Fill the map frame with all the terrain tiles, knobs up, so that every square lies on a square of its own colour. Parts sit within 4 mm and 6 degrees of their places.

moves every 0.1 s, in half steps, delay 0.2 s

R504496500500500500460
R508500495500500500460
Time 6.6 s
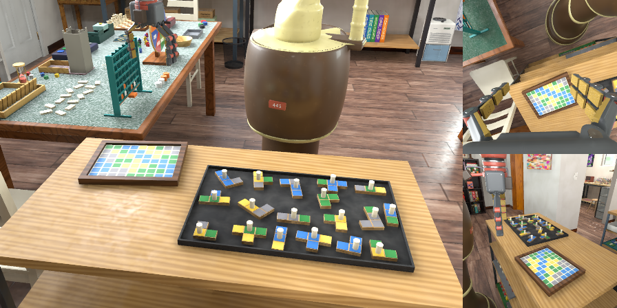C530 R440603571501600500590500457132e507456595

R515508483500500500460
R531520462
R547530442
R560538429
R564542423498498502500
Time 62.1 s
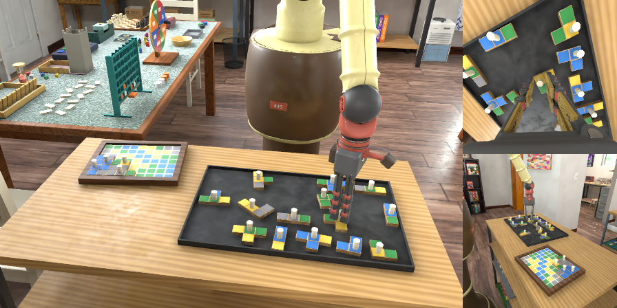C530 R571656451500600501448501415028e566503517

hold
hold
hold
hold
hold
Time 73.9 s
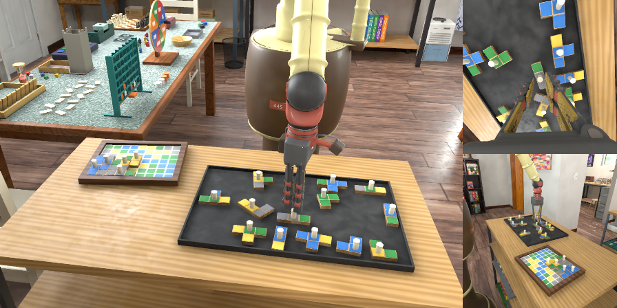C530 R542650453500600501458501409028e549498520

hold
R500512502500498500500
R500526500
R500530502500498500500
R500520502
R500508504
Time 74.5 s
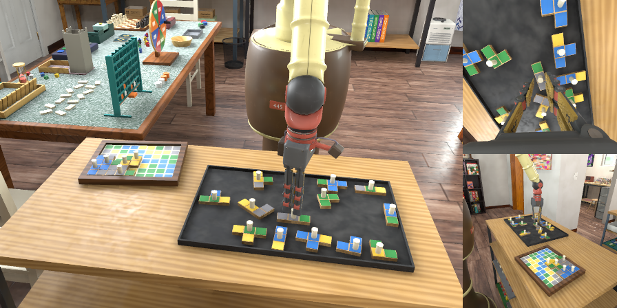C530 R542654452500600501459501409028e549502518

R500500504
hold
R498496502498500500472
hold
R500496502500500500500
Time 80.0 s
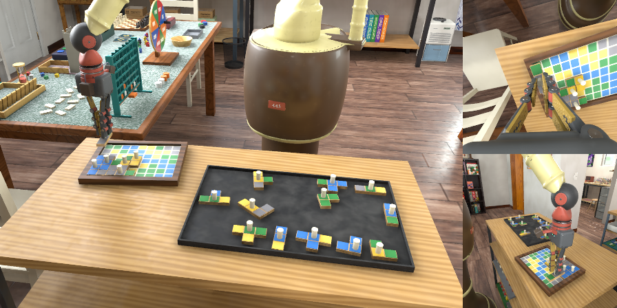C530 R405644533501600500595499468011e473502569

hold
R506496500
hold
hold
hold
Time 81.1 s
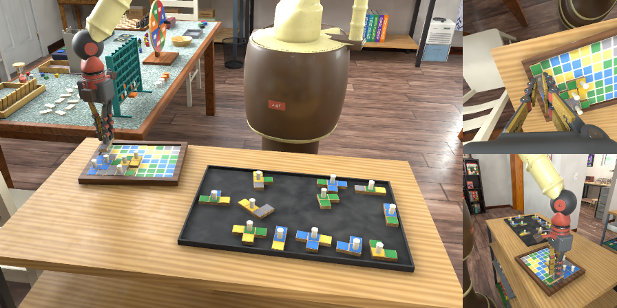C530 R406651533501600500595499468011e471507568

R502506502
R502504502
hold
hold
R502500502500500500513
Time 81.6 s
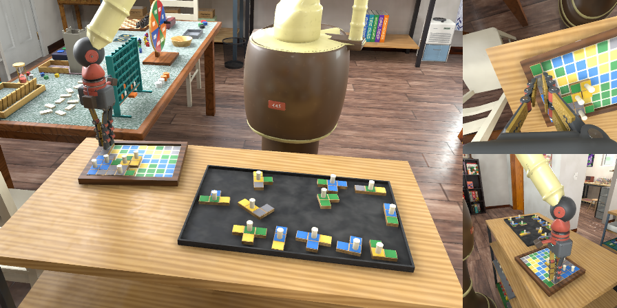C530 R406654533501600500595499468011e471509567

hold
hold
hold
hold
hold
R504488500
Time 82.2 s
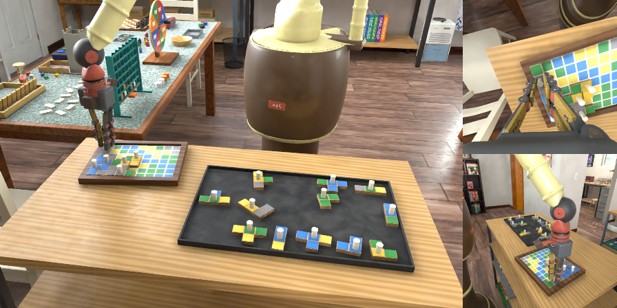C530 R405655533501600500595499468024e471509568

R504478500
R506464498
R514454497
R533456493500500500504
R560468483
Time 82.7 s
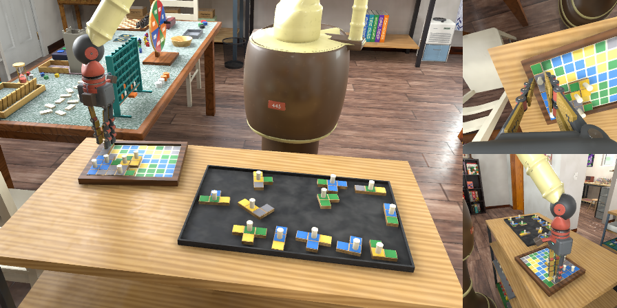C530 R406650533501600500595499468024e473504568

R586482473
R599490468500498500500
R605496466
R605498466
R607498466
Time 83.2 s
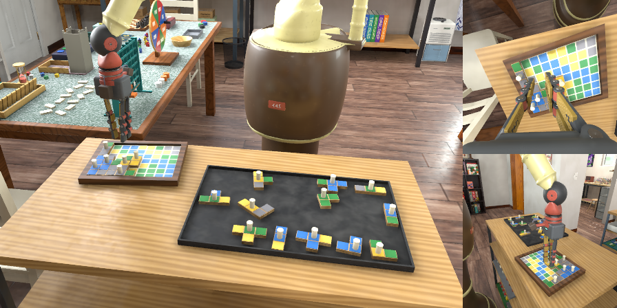C530 R425645526500600500595500469028e484493563

R605496466500498498500
R607496466
R605496466
R607498468
R605496466
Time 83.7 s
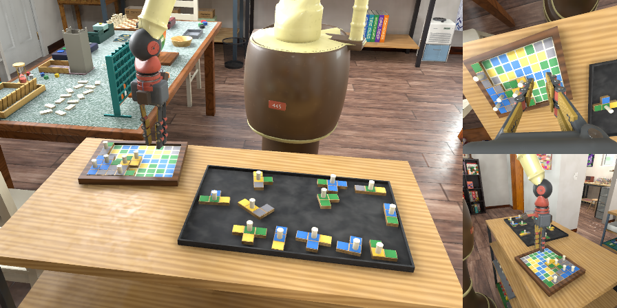C530 R453645517500600501595500470028e498487556

R607496466
R605496466500498498500
R605498466
R605498466
R605498466498498498500
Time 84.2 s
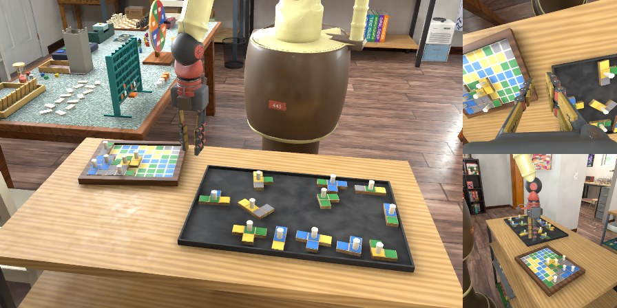C530 R478645509500600501595500470028e510483550

R605502466
R603506466
R599514470
R586516473
R568514479
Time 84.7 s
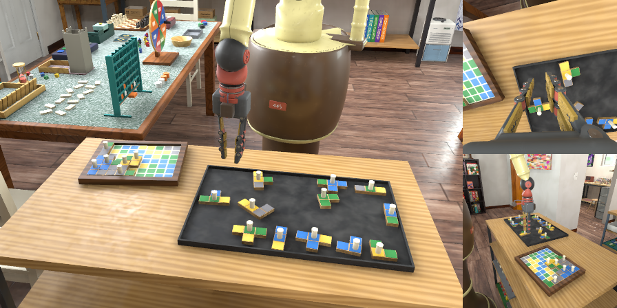C530 R509646499500600501596501471028e529482540

R545508486
R525504492
R510502497
hold
hold
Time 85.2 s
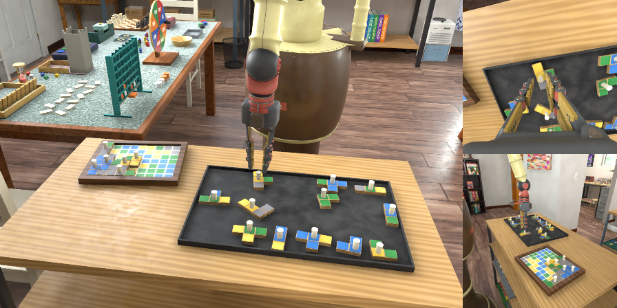C530 R523649494500600501596500471028e535484536

hold
hold
hold
R496496504
hold
hold
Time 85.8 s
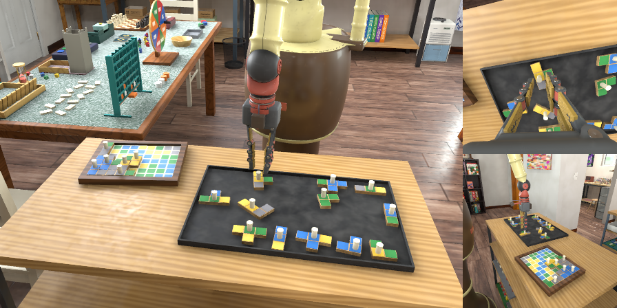C530 R523650494501600501596500471028e535484536

hold
R500512502500498500500
R500526502
R500530502500498500500
R498520500
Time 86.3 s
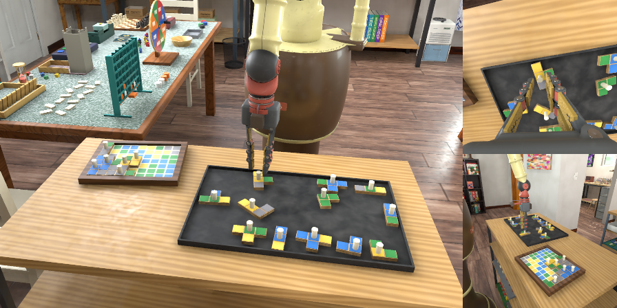C530 R522650494501600501596500472028e535485536

R500510504
hold
hold
R498496502498500500472
R498496502
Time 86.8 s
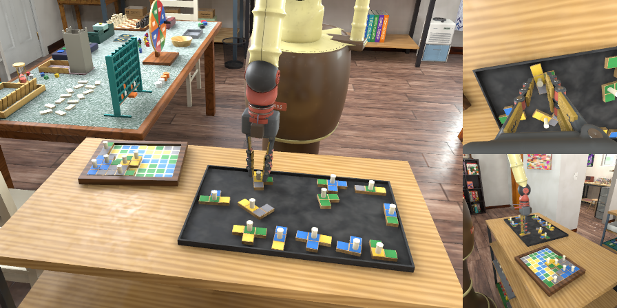C530 R522656494501600501596500473028e534489533

hold
hold
hold
hold
hold
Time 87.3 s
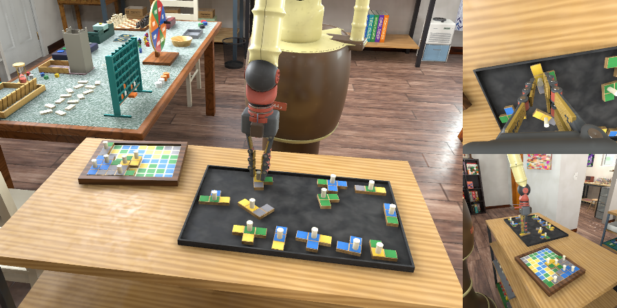C530 R522656494501600500596499473013e534489534

hold
hold
hold
R500480502
R500462502
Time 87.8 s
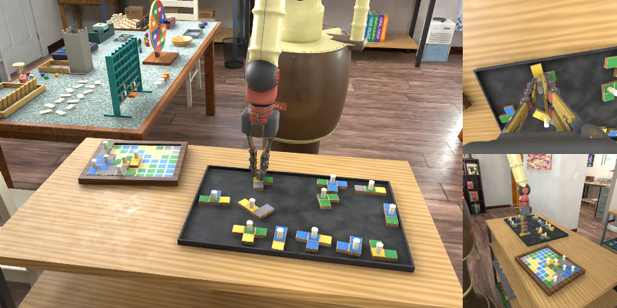C530 R522656494501600500596499473011e534489534

R498442502
R496434506502502500500
R481442511502510500500
R461460515500520500500
R436478519500530498500
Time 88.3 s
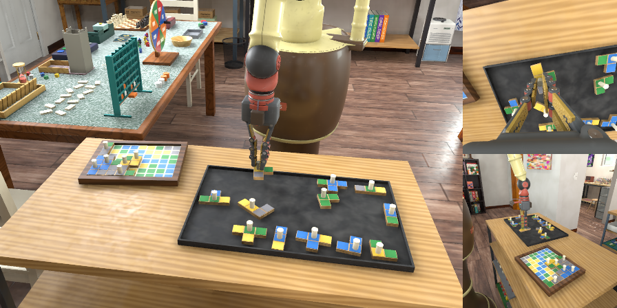C530 R522644495500600500596500471011e535479540

R420490526500536500500
R413496529500536500500
R413498531500536502500
R413496531502538502500
R413496531502538502500
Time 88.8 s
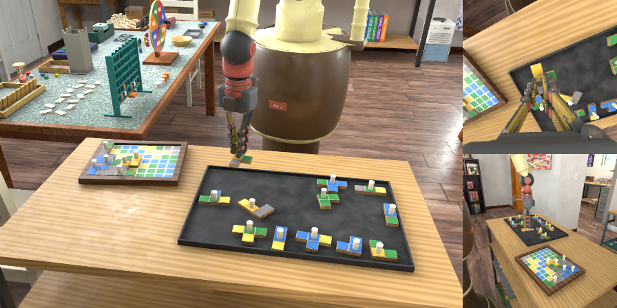C530 R503640500501600500584499445011e524478546

R413496531500538502500
R411498531500538502500
R411496529500538502500
R413498529500538500500
R413496529500536500500
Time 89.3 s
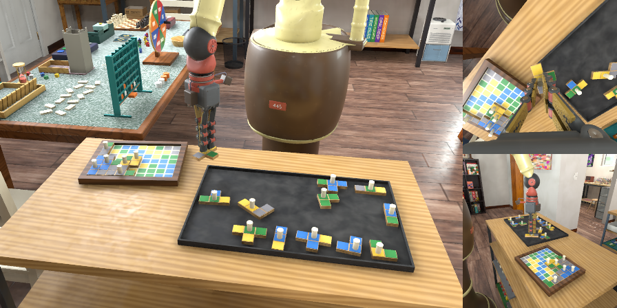C530 R480640507501600500559499420011e510481552

R413496529502536502500
R415496529502538502500
R416496527500538502500
R415498529500536502500
R415496529500538502500
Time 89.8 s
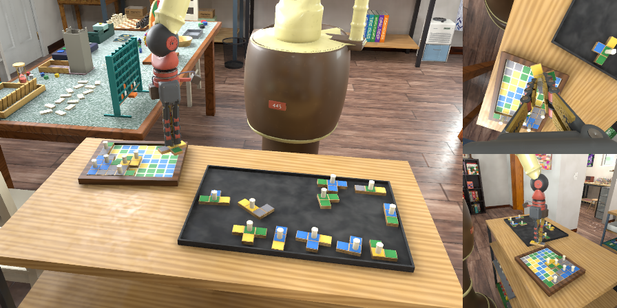C530 R456640515502600500528500404011e498485557

R415498529500538502500
R416502527500536502500
R420508528502536502500
R424510526502536502500
R438510521500530502500
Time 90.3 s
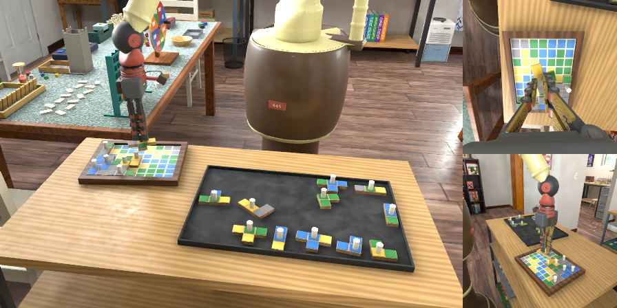C530 R433641522501600500494500400011e486492563

R455506514500522502500
R475502510500512502500
R489500507500506502500
R498498504
hold
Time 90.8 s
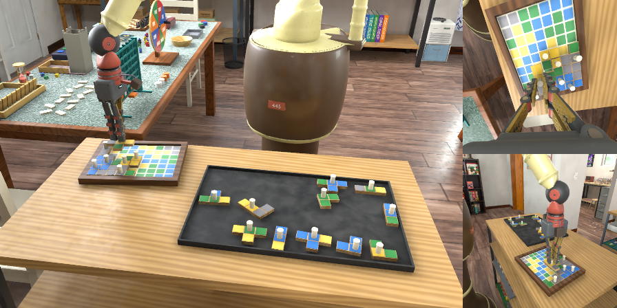C530 R419644526501600500473500404011e480497565

hold
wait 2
R504496500
R506496498
hold
hold
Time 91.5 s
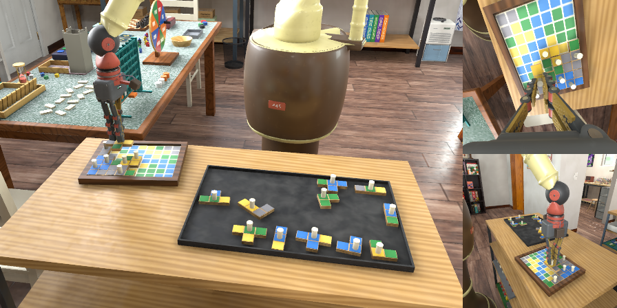C530 R419644526501600500473500404011e480497565

hold
R502512502
R502530502
R504536502
R502528500
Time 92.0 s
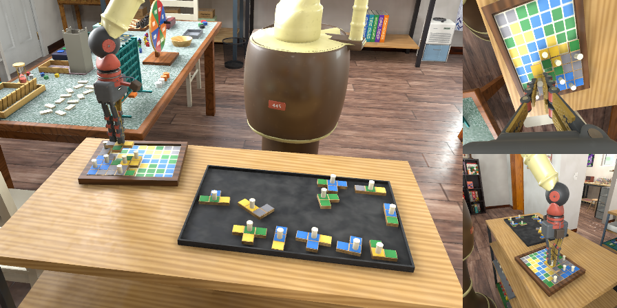C530 R419648526501600500473500404011e479500564

R502518498
R502512498
R502508500
R502504500
hold
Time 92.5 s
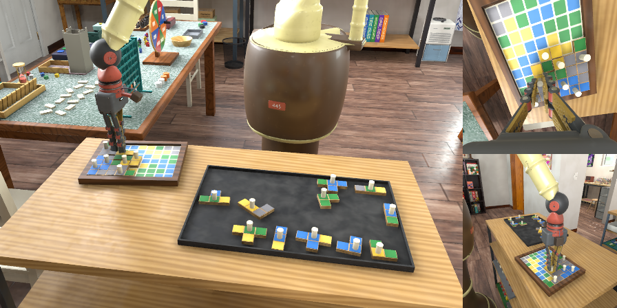C530 R419654526501600500473500404011e477504563

hold
R502500500500500500513
Re487498489
hold
hold
R504496502
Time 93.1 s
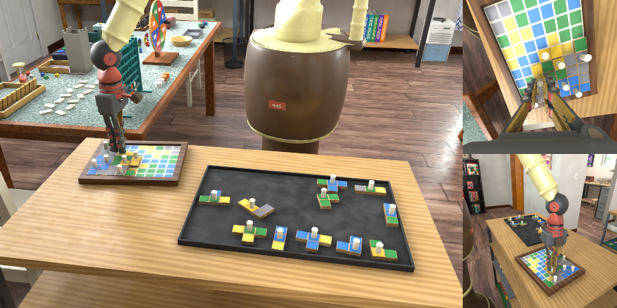C530 R419654526501600500473500404013e476504562

hold
R504488502
R502478500
R506466498
R512456495500498500500
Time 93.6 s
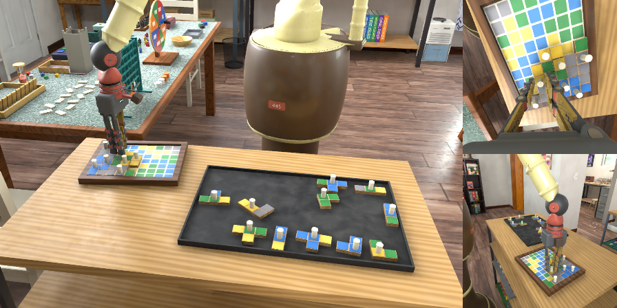C530 R419654526501600500473500404024e477503562

R529458484500496500504
R555468468500494500500
R578482454500494500500
R589490445500494500500
R595496443500492500500
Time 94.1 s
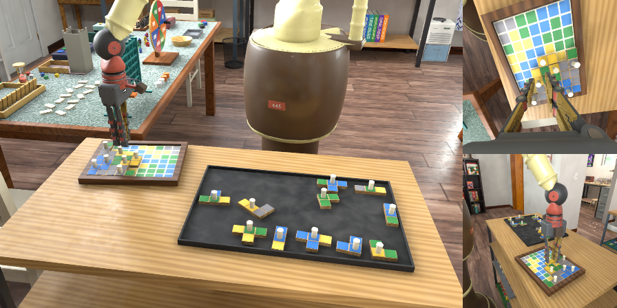C530 R427645521500600500476500403025e485494560

R595496441500492498500
R595496443500492498500
R595496441498492500500
R597498443498492500500
R597496443500492498500
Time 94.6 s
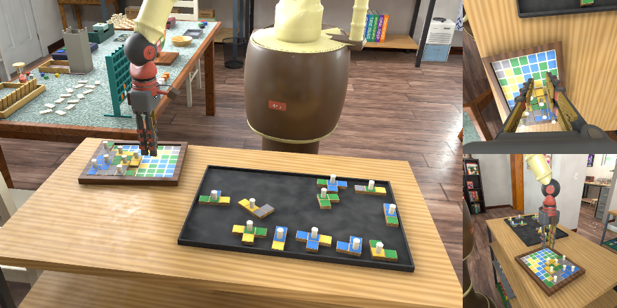C530 R452645505500600500483500402028e498490549

R595496441500492498500
R595496441498492498500
R595496441498492498500
R595496443500492500500
R595498443500492500500
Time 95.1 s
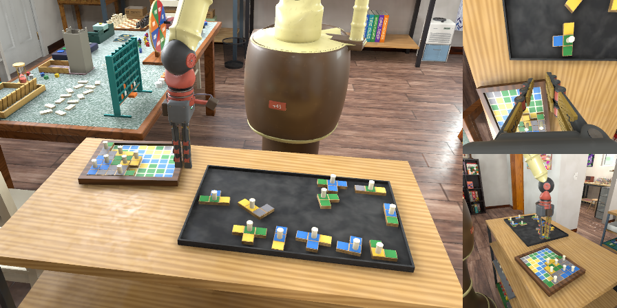C530 R477645490500600500490500400028e512489540

R595498443498492498500
R593496443498492498500
R593496443498492498500
R593496443498492498500
R593496443500492498500
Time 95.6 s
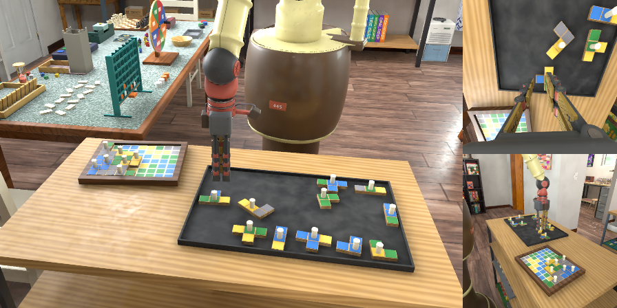C530 R502645474500600501497501400028e527490531

R591496443500492498500
R591496441498492500500
R593498445498492500500
R593496445498492498500
R591496445498492498500
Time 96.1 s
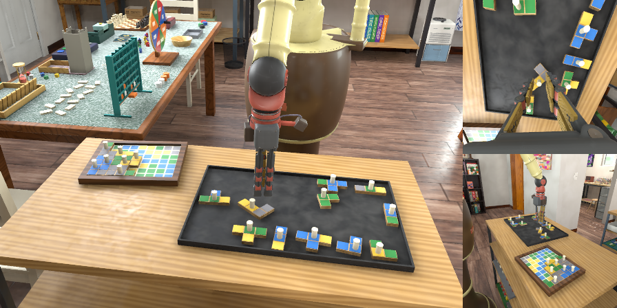C530 R527645458499600501505501400028e543494523

R591496443498492498500
R593496445500492498500
R593496443500494498500
R593496443498492500500
R591500443498492500500
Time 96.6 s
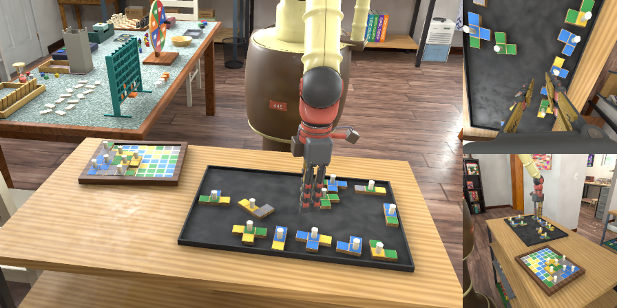C530 R552645442500600501512501401028e557501516

R589506445498492498500
R586514449498492498500
R576516456498494498500
R559512465498494500500
R540508477
